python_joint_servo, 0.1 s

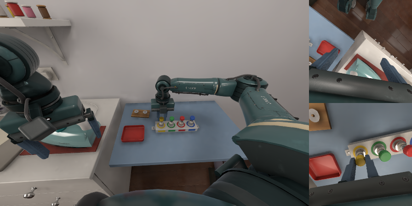R joints 84 58 -89 108 -94 87 75, 437 -265 84, 0 0 -100, -42 -91 0, 25. L joints 104 30 -80 117 -71 100 -91, 343 75 247, 0 0 -100, 0 100 0, 110. Torso joints 352. Base. Camera 105 -41 494, 70 -38 -61, -48 -88 0
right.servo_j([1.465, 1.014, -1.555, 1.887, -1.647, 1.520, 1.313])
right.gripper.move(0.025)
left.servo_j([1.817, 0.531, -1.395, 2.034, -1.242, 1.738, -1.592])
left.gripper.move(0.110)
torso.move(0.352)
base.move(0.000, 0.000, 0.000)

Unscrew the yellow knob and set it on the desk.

right.servo_j([1.463, 1.014, -1.552, 1.884, -1.648, 1.520, 0.820])
right.gripper.move(0.017)
left.servo_j([1.817, 0.530, -1.395, 2.033, -1.243, 1.738, -1.592])
